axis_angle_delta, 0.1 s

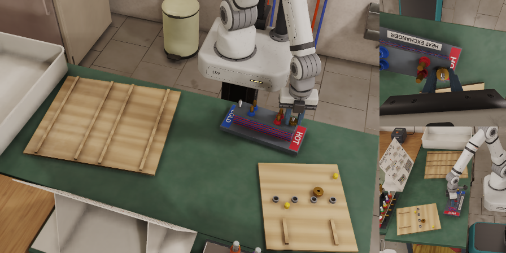R 399 277 94, 0 1 -100, -22 98 1, 26. Base. Camera 1456 284 1156, -64 -22 -74, -32 95 0

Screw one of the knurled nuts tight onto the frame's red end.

position: 0.0 0.0 0.0; rotation: 0.00 0.00 -1.00 22.5; gripper: 1.3
base: 0.0 0.0 0.0
